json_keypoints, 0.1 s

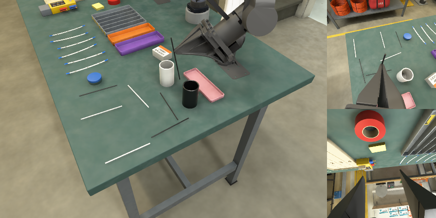R 294 -309 109, 75 13 -65, -21 98 -5, 75. L 299 411 184, 75 -19 -64, -34 -93 -13, 2. Camera 530 851 518, -26 -62 -74, -91 41 -3
{"right": {"points": [204.1, -324.8, 187.1, 303.8, -355.6, 111.3, 283.6, -262.9, 106.5]}, "left": {"points": [209.4, 433.4, 260.1, 295.6, 401.2, 182.4, 303.0, 421.3, 185.2]}}

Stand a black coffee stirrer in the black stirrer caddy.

{"left": {"points": [192.5, 434.7, 256.4, 281.5, 403.7, 181.5, 287.3, 422.8, 183.1]}}
